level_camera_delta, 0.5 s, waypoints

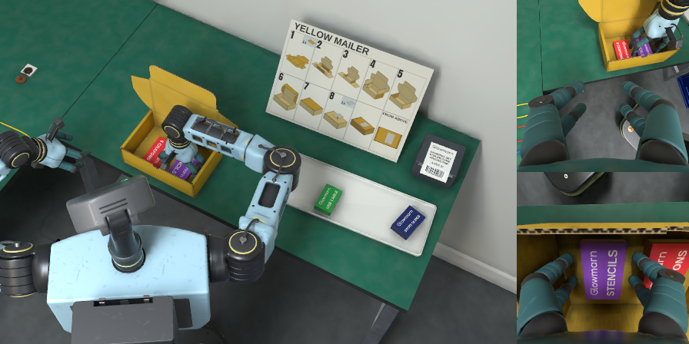R -146 1670 1013, 0 100 0, -88 0 48, 79, tips 18 -47 131, 19 47 131, -19 47 131, -19 -47 131. L -414 1500 949, 42 77 49, 76 0 -65, 50, tips 19 33 131, 19 -33 131, -19 -33 131, -19 33 131. Base. Camera 1692, 4 86 51, 100 -4 0

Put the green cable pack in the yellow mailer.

R500437493500500500499t500500500i500500500m500500500r500499500 L500500500500500500501i500499500m500500500r500500500 B500500500
